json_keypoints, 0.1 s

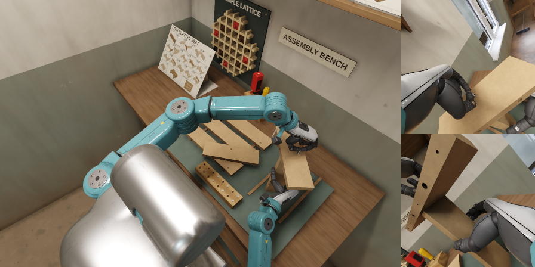R 571 -86 184, 77 64 0, 64 -77 0, 59, tips 15 9 124, 24 83 125, 7 83 125. L 594 -96 305, 7 -9 -99, -63 77 -11, 0, tips 18 -38 106, 19 -53 108, 6 -44 68. Base. Camera 18 -170 959, 47 44 -77, 68 -73 0
{"right": {"points": [478.0, -162.1, 183.6, 545.5, -55.2, 183.5, 595.9, -116.6, 183.6], "thumb": [15.4, 8.6, 124.2], "index": [23.8, 83.0, 125.4], "middle": [6.8, 83.1, 125.3]}, "left": {"points": [585.3, -85.9, 424.6, 587.2, -88.7, 304.2, 599.8, -104.0, 306.4], "thumb": [18.0, -37.8, 106.3], "index": [19.1, -53.1, 107.6], "middle": [6.3, -43.9, 67.5]}, "base": [0.0, 0.0, 0.000]}

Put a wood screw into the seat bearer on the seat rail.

{"right": {"points": [478.2, -162.2, 182.7, 550.4, -61.1, 182.6, 591.4, -111.0, 182.7], "thumb": [16.7, 48.5, 115.2], "index": [21.6, 61.7, 122.3], "middle": [6.1, 63.2, 121.2]}, "left": {"points": [585.3, -86.0, 419.6, 587.2, -88.7, 299.2, 599.8, -104.0, 301.4], "thumb": [17.6, -39.1, 105.9], "index": [19.2, -51.7, 106.9], "middle": [6.2, -44.0, 67.7]}, "base": [0.0, 0.2, 0.000]}
